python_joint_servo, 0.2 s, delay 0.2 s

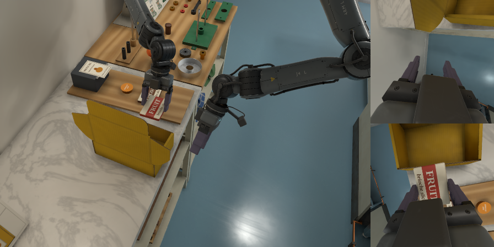R joints 7 29 -61 106 -10 -69 59, 338 -56 123, 36 10 -93, 28 -96 0, 77. L joints 33 53 -78 112 -13 -58 13, 449 204 190, 58 -2 -81, -80 -17 -57, 62. Torso joints 670. Base. Camera 1053 523 1078, -56 -35 -75, -57 82 5
right.servo_j([0.125, 0.510, -1.064, 1.857, -0.173, -1.199, 1.034])
right.gripper.move(0.077)
left.servo_j([0.570, 0.922, -1.356, 1.959, -0.228, -1.012, 0.233])
left.gripper.move(0.062)
torso.move(0.670)
base.move(0.000, 0.000, 0.000)

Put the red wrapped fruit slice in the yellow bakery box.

right.servo_j([0.204, 0.328, -0.862, 1.625, -0.337, -1.181, 1.015])
right.gripper.move(0.073)
left.servo_j([0.570, 0.921, -1.359, 1.955, -0.223, -1.010, 0.229])
torso.move(0.671)
